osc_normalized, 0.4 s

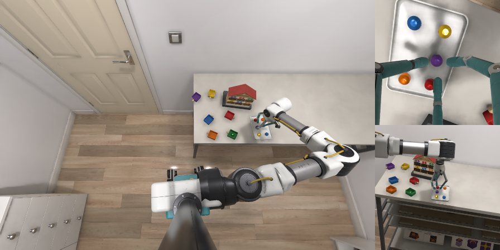R 403 -565 57, 0 1 -100, 28 96 1, 33, tips 0 -23 200, 19 12 199, -19 12 199. Base. Camera 31 -18 1153, 36 -3 -93, -9 -100 -1

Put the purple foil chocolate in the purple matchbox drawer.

[-0.003, 0.002, -0.004, 0.000, 0.000, 0.000, 0.63, 0.000, 0.000, 0.000, 0.000, 0.000, 0.000, 0.000, 0.000, 0.000, 0.000, 0.000, 0.000]
